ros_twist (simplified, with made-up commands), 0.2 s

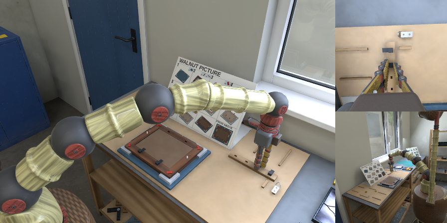R 727 -414 830, 0 0 -100, -100 2 0, 13. Camera -37 -628 1597, 61 54 -58, 66 -75 -2

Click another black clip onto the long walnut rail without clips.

twist: {linear: {x: 0.001, y: 0.001, z: 0.097}, angular: {x: 0.00, y: 0.00, z: 0.00}}
gripper: {position: 0.008}
